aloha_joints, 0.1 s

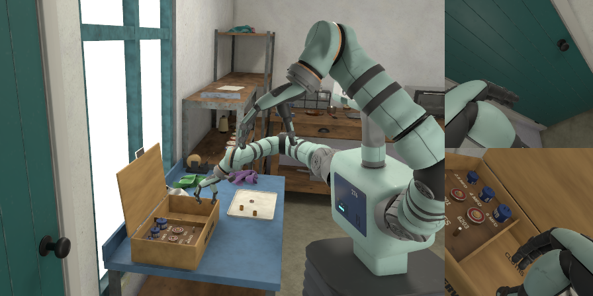R joints 19 88 -13 120 78 -76 79, 471 -405 135, 1 0 -100, 97 -24 1, 35, tips 13 16 104, 18 63 105, 4 63 105. L joints 140 80 -78 81 145 -126 78, 465 289 568, 0 0 -100, -100 0 0, 81, tips 13 10 103, 18 -89 104, 3 -90 105. Torso joints 221. Base. Camera 683 955 758, -19 -94 -28, -98 19 3
[2.449, 1.388, -1.360, 1.407, 2.533, -2.198, 1.362, 1.00, 0.013, 0.010, 0.103, 0.018, -0.089, 0.104, 0.003, -0.090, 0.105, 0.328, 1.544, -0.223, 2.090, 1.353, -1.331, 1.374, 0.43, 0.013, 0.016, 0.104, 0.018, 0.063, 0.105, 0.004, 0.063, 0.105, 0.221, 0.000, 0.000, 0.000]

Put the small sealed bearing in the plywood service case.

[2.448, 1.387, -1.360, 1.406, 2.531, -2.198, 1.361, 1.00, 0.013, 0.010, 0.103, 0.018, -0.089, 0.104, 0.003, -0.090, 0.105, -0.024, 1.683, 0.031, 2.118, 1.346, -1.204, 1.434, 0.43, 0.013, 0.015, 0.104, 0.018, 0.064, 0.105, 0.004, 0.063, 0.105, 0.221, 0.000, 0.000, 0.000]
